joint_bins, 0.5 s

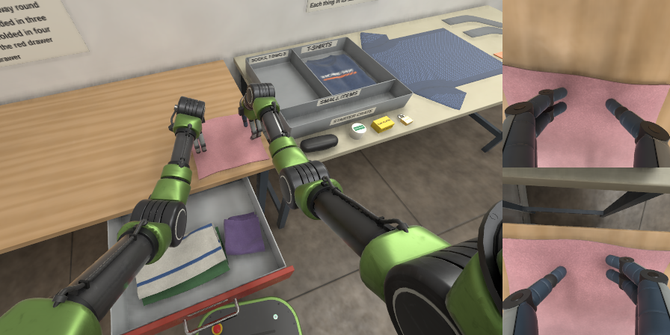R joints -6 45 52 9 -57 165, 783 -127 835, 0 0 -100, -95 -32 0, 57, tips 0 -38 145, 12 36 147, -12 36 147. L joints -14 40 60 -18 -64 -152, 749 85 836, 0 0 -100, 98 19 0, 56, tips 0 37 146, 12 -36 147, -12 -36 146. Torso joints 557. Base. Head -10 55. Camera 108 -13 1552, 56 -10 -82, -17 -99 0

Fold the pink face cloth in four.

128 128 128 128 128 128 114 128 128 128 128 128 128 128 128 128 128 128 127 128 129 128 113 128 128 128 128 128 128 128 128 128 128 128 128 128 128 128
